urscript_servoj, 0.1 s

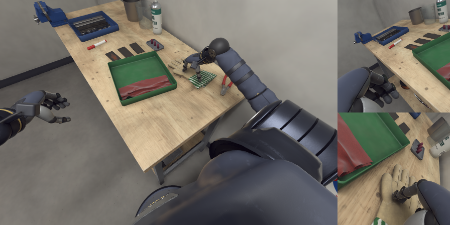R joints 0 51 15 107 47 -74 0, 490 -481 39, 3 -11 -99, 100 3 2, 89, tips 8 -4 125, 23 99 126, 6 100 125, -10 41 61, -21 40 55. L joints 101 49 -106 127 -138 47 -90, 509 61 159, 14 -36 -92, -94 25 -24, 36, tips 15 -21 124, 21 -73 126, 4 -73 125, -13 -73 122, -28 -75 109. Torso joints 727. Camera 107 -43 527, 45 -34 -82, -61 -80 0
servoj([0.0049, 0.8898, 0.2630, 1.8681, 0.8229, -1.2974, 0.0044]) # right
rq_move(19) # right
set_thumb([0.008, -0.004, 0.125]) # right
set_index([0.023, 0.099, 0.126]) # right
set_middle([0.006, 0.100, 0.125]) # right
set_ring([-0.010, 0.041, 0.061]) # right
set_little([-0.021, 0.040, 0.055]) # right
servoj([1.7655, 0.8551, -1.8583, 2.2083, -2.4149, 0.8160, -1.5757]) # left
rq_move(158) # left
set_thumb([0.015, -0.021, 0.124]) # left
set_index([0.021, -0.073, 0.126]) # left
set_middle([0.004, -0.073, 0.125]) # left
set_ring([-0.013, -0.073, 0.122]) # left
set_little([-0.028, -0.075, 0.109]) # left
set_torso([0.727])

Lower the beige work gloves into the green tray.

servoj([-0.0332, 0.8684, 0.2809, 1.9050, 0.7813, -1.3074, 0.0604]) # right
rq_move(20) # right
set_thumb([0.015, -0.005, 0.125]) # right
set_index([0.024, 0.100, 0.126]) # right
set_middle([0.006, 0.099, 0.125]) # right
set_ring([-0.010, 0.041, 0.062]) # right
set_little([-0.021, 0.040, 0.056]) # right
servoj([1.7665, 0.8519, -1.8577, 2.2072, -2.4136, 0.8184, -1.5749]) # left
